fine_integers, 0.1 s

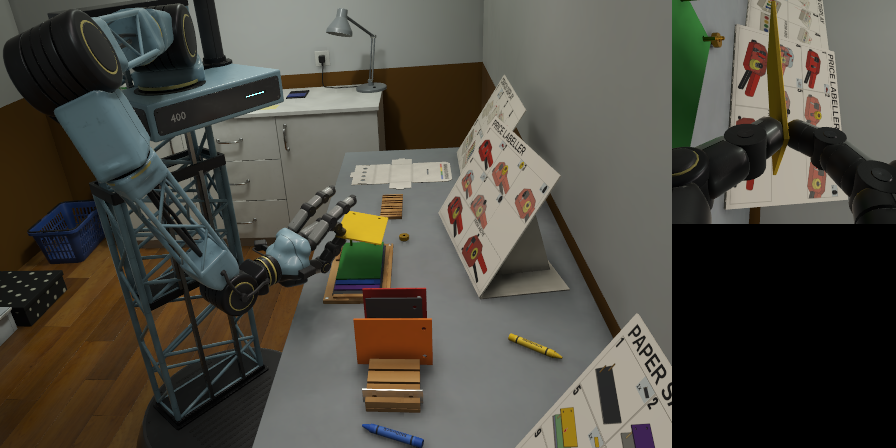R 468 94 138, 1 100 -5, 11 4 99, 0, tips 0 -11 175, 30 95 176, 0 9 177, -30 95 176. Camera 1268 -627 704, -67 60 -44, 70 71 -9
46776,9405,13847,-1336,-22178,-21196,0,0,-1130,17456,3034,9492,17562,0,893,17741,-3034,9488,17623

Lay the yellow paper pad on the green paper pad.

44659,11379,10993,366,-22480,-21098,0,0,1054,16277,3034,9458,17577,0,-2588,15571,-3034,9478,17630
